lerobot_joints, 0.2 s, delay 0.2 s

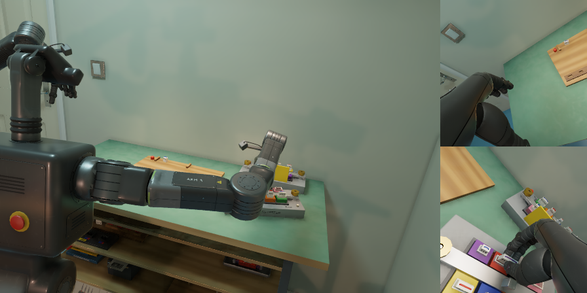R joints 72 84 -49 76 96 -68 -20, 494 -589 94, -3 1 -100, 99 16 -2, 2, tips 15 37 124, 24 54 125, 6 55 125, -10 43 56, -22 42 51. L joints 132 36 -62 111 96 -115 75, 386 124 361, 0 0 -100, -100 0 0, 96, tips 15 12 123, 21 -106 124, 4 -106 125, -13 -107 122, -28 -104 102. Torso joints 175. Base. Camera -558 -544 598, 93 10 -34, 14 -99 9
{"right_j1.pos": 72.1, "right_j2.pos": 84.2, "right_j3.pos": -49.4, "right_j4.pos": 75.5, "right_j5.pos": 96.3, "right_j6.pos": -68.1, "right_j7.pos": -20.2, "right_grip.pos": 2, "right_thumb_x.pos": 15.0, "right_thumb_y.pos": 37.4, "right_thumb_z.pos": 123.8, "right_index_x.pos": 24.2, "right_index_y.pos": 54.3, "right_index_z.pos": 125.3, "right_middle_x.pos": 6.0, "right_middle_y.pos": 54.8, "right_middle_z.pos": 124.8, "right_ring_x.pos": -9.9, "right_ring_y.pos": 43.2, "right_ring_z.pos": 55.6, "right_little_x.pos": -21.7, "right_little_y.pos": 41.5, "right_little_z.pos": 50.7, "left_j1.pos": 132.3, "left_j2.pos": 35.7, "left_j3.pos": -62.0, "left_j4.pos": 110.9, "left_j5.pos": 95.8, "left_j6.pos": -115.0, "left_j7.pos": 75.4, "left_grip.pos": 100, "left_thumb_x.pos": 15.1, "left_thumb_y.pos": 12.0, "left_thumb_z.pos": 123.1, "left_index_x.pos": 21.1, "left_index_y.pos": -105.7, "left_index_z.pos": 124.2, "left_middle_x.pos": 4.0, "left_middle_y.pos": -106.2, "left_middle_z.pos": 125.3, "left_ring_x.pos": -12.5, "left_ring_y.pos": -106.9, "left_ring_z.pos": 121.5, "left_little_x.pos": -28.1, "left_little_y.pos": -104.4, "left_little_z.pos": 102.2, "t1.pos": 175.2, "forward.pos": 0.0, "left.pos": 0.0, "turn_left.pos": 0.0}

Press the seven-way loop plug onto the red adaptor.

{"right_j1.pos": 71.2, "right_j2.pos": 84.3, "right_j3.pos": -49.8, "right_j4.pos": 75.6, "right_j5.pos": 96.7, "right_j6.pos": -66.9, "right_j7.pos": -20.4, "right_grip.pos": 0, "right_thumb_x.pos": 18.1, "right_thumb_y.pos": 58.8, "right_thumb_z.pos": 115.3, "right_index_x.pos": 21.3, "right_index_y.pos": 43.2, "right_index_z.pos": 120.6, "right_middle_x.pos": 5.3, "right_middle_y.pos": 45.8, "right_middle_z.pos": 119.9, "right_ring_x.pos": -10.2, "right_ring_y.pos": 42.6, "right_ring_z.pos": 55.7, "right_little_x.pos": -21.3, "right_little_y.pos": 41.5, "right_little_z.pos": 50.7, "left_j1.pos": 132.3, "left_j2.pos": 35.6, "left_j3.pos": -62.1, "left_j4.pos": 110.8, "left_j5.pos": 95.8, "left_j6.pos": -115.0, "left_j7.pos": 75.4, "left_grip.pos": 100, "left_thumb_x.pos": 15.1, "left_thumb_y.pos": 12.0, "left_thumb_z.pos": 123.1, "left_index_x.pos": 21.1, "left_index_y.pos": -105.7, "left_index_z.pos": 124.2, "left_middle_x.pos": 4.0, "left_middle_y.pos": -106.2, "left_middle_z.pos": 125.3, "left_ring_x.pos": -12.5, "left_ring_y.pos": -106.9, "left_ring_z.pos": 121.5, "left_little_x.pos": -28.1, "left_little_y.pos": -104.4, "left_little_z.pos": 102.2, "t1.pos": 175.1, "forward.pos": 0.1, "left.pos": 0.1, "turn_left.pos": 0.0}
